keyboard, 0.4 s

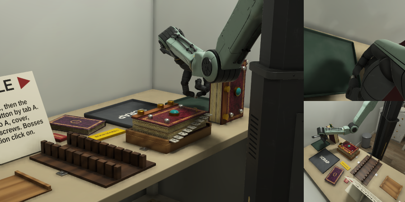R 176 477 1861, -1 100 -1, 95 2 32, 2, tips 22 39 129, 24 68 131, 8 54 78, -13 50 69. Base. Camera 535, 0 26 97, 100 -1 0

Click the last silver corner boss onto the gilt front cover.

> a30 r32 s36 k1 q21 j1 x2 thumb 0 1 -1 index 0 -1 -1 middle 0 0 -2 ring 0 1 -1
